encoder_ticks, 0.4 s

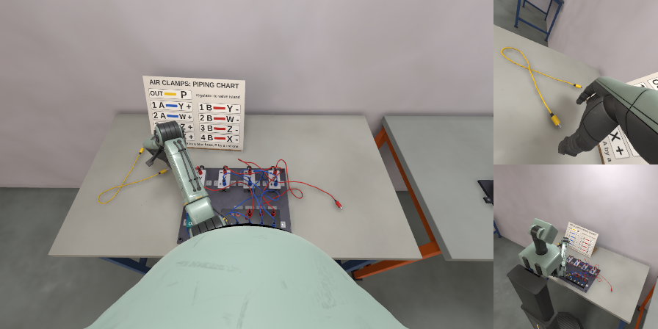R joints -27 26 85 14 -77 -26, 629 348 64, 3 -3 -100, 60 80 -1, 62, tips 20 0 149, 20 111 150, 8 53 89, -13 48 80. Torso joints 703. Base. Head 0 56. Camera 102 0 811, 56 0 -83, 0 -100 0
1745,2340,3019,2213,1170,1747,62,20,0,149,20,111,150,8,53,89,-13,48,80,703,0,0,2048,2049,2685

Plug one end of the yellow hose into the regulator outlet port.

1681,2301,3067,2057,1219,1810,40,20,16,149,20,94,150,8,53,89,-13,48,80,703,0,0,2048,2049,2685
